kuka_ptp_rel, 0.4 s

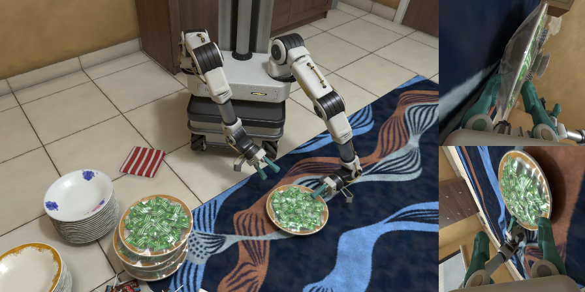R joints -18 67 18 110 -26 -46 -105, 403 154 148, 42 73 -53, -26 -46 -85, 72. L joints 35 105 -23 61 -78 -93 -74, 412 340 40, 62 -73 -28, 18 -21 96, 28. Torso joints 24. Camera 1278 75 1101, -72 -9 -69, -13 99 1

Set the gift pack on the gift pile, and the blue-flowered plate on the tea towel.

R: PTP_REL {A1 -0.38, A2 2.91, A3 -0.64, A4 -2.22, A5 -0.63, A6 -0.65, A7 -0.03}
R: GRIP(38.0)
L: GRIP(0.0)
